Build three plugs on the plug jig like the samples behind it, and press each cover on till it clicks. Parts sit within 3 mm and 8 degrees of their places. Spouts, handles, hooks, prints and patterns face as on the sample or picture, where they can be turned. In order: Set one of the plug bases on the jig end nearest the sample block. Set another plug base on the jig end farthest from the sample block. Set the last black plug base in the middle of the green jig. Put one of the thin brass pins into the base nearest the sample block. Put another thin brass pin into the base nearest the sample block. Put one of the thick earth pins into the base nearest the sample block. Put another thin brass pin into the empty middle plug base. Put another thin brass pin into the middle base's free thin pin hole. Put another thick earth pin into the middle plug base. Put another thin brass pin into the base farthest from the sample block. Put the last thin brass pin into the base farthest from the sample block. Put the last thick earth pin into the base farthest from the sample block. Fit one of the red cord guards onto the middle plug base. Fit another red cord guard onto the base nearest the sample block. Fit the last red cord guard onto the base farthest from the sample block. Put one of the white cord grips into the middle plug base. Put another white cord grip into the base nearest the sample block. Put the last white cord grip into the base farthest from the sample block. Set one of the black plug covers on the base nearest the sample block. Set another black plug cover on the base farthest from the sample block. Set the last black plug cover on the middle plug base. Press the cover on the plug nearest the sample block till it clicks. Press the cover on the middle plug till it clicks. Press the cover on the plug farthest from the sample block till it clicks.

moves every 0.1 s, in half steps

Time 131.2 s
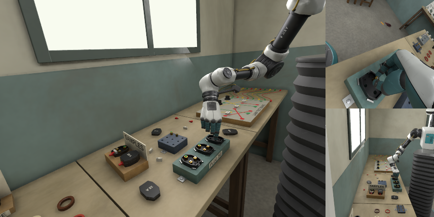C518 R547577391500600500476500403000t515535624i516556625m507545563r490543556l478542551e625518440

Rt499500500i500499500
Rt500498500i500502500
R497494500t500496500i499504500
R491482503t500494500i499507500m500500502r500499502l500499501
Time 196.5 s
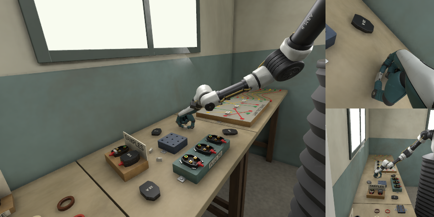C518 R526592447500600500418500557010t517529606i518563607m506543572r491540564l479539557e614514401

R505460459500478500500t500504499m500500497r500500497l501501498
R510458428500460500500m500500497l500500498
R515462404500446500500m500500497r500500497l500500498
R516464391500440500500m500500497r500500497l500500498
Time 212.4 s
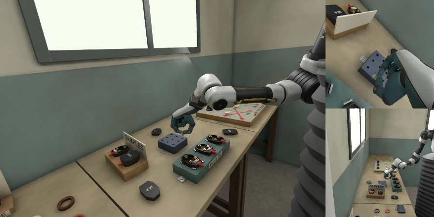C518 R518574396499600500418499557000t518536606i519554608m507544564r490541558l479540552e616530374

R615484488500524500500m500501498r499501498l500501499
R616490487500524497500
R616500487500522497500
R612512488500522500500r500502499l500501499
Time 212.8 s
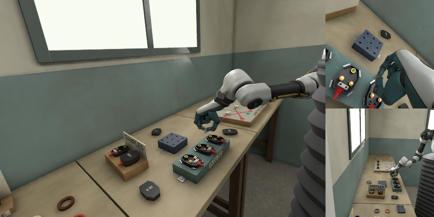C518 R542573394499600501428499569000t518536606i519554608m507545562r490542556l478541551e638524376

R591526489500518500500
R557534492500510500500
R525532495500504497500
R506518497
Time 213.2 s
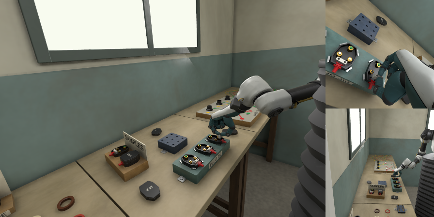C518 R553579393499600501433499574000t518536606i519554608m507545562r490543556l478542550e650520372

hold
hold
hold
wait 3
R496498499
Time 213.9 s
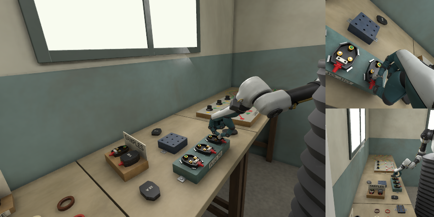C518 R553579393500600501433499574000t518536606i519554608m507545562r490543556l478542550e649520371

hold
R496498499
hold
hold
R499502499
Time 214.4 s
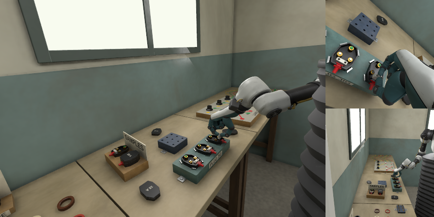C518 R552579393500600501433499574000t518536606i519554608m507545562r490543556l478542550e649520371

R499504499500498500500
R497506497
R499508499
R499508499
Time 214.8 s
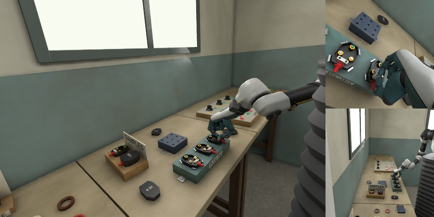C518 R552581393500600501432499573000t518536606i519554608m507545562r490543556l478542550e649521371

R499506499
hold
hold
hold
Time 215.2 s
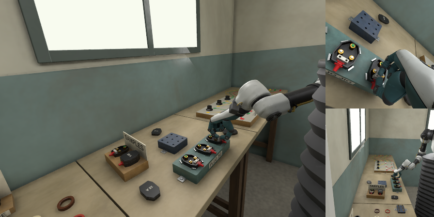C518 R552582393500600501432499573000t518536606i519554608m507545562r490543556l478542550e649521371

R497498497t500502499i500498499
Rt501500500i500499500
Rt500498500i500502500
R499494499t500496500i500504500
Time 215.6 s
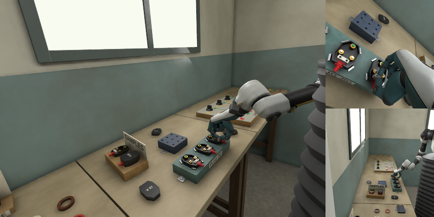C518 R552582393500600501432499573001t518534606i519556608m507545562r490543556l478542550e649521371

R499478499t499494500i499509499m500499503r500499502l500499501
R499464499t500496500i499507499m500499506r500497503l501498505
R499468499t500499500i499504500r500499505l500498504
Rt500501500m500500506r500499504l501499505
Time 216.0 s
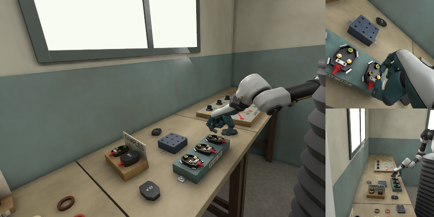C518 R552577393499600501432499573008t518530606i518563608m507544568r490541560l478540555e649520373

Rm500500506l501499504
Rr500500502l501499504
Rm499500503r500500502l500500502
Rt500500501i499501502
Rt501494509i498509511
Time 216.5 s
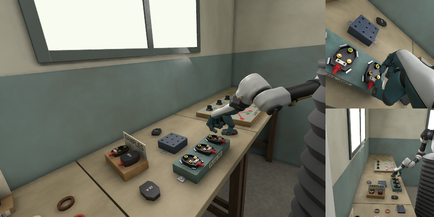C518 R552577393500600501432499573008t518531606i518564609m506544574r490541563l478539559e649520373

Rt501478517i497525517r500500501
Rt501465515i498533512r500500502
Rt499466507i500527504l501500501
Rt497479500i501516498r500500502
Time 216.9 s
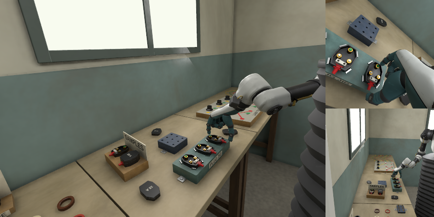C518 R552577393500600501432499573060t518497625i515599625m506544574r490541565l479539559e649520373

Rt497491498
Ri500503499
hold
hold
